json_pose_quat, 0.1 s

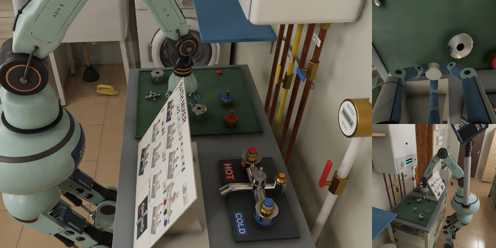R 390 107 78, -1 -1 -100, 80 -60 -1, 28, tips 0 -23 146, 19 11 146, -19 11 146. Base. Camera 349 -807 827, 4 75 -66, 100 -6 0
{"arm": {"position": [0.390, 0.107, 0.078], "rotation": [0.001, 0.893, 0.450, -0.008], "gripper": 0.028, "thumb": [0.000, -0.023, 0.146], "index": [0.019, 0.011, 0.146], "middle": [-0.019, 0.011, 0.146]}, "base": [0.000, 0.000, 0.000]}

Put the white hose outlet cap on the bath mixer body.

{"arm": {"position": [0.435, 0.084, 0.086], "rotation": [-0.002, 0.786, 0.618, -0.004], "gripper": 0.013, "thumb": [0.000, -0.014, 0.141], "index": [0.007, 0.005, 0.141], "middle": [-0.006, 0.003, 0.140]}}
